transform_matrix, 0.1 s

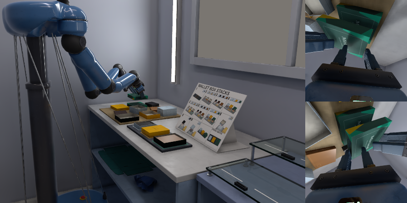R 526 376 117, 36 61 -71, -41 79 47, 34. L 505 474 120, 57 -20 -80, -8 95 -30, 52. Base. Camera 109 -1642 513, 24 95 -21, 97 -24 1
right matrix: -0.842 -0.406 0.357 0.526 -0.121 0.785 0.607 0.376 -0.526 0.468 -0.710 0.117; gripper: 0.034
left matrix: -0.815 -0.083 0.574 0.505 -0.235 0.952 -0.196 0.474 -0.530 -0.295 -0.795 0.120; gripper: 0.052
base: 0.000 0.000 0.000

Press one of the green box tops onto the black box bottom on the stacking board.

right matrix: -0.842 -0.407 0.353 0.525 -0.117 0.778 0.617 0.378 -0.526 0.479 -0.703 0.118; gripper: 0.032
left matrix: -0.815 -0.078 0.574 0.506 -0.236 0.949 -0.207 0.470 -0.529 -0.304 -0.792 0.120; gripper: 0.051
base: 0.001 -0.006 -0.012
